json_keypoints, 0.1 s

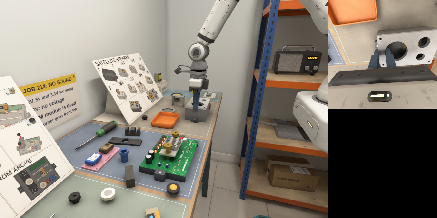R 539 -45 73, 0 0 -100, 0 -100 0, 16. Base. Camera 397 748 357, 32 -88 -35, -94 -34 -1
{"arm": {"points": [538.7, -44.9, 192.6, 538.9, -26.7, 72.6, 538.9, -62.6, 72.5]}, "base": [0.0, 0.0, 0.000]}

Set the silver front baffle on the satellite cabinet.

{"arm": {"points": [538.8, -44.8, 191.3, 539.0, -21.7, 71.3, 539.0, -67.7, 71.3]}, "base": [0.2, 0.0, 0.000]}
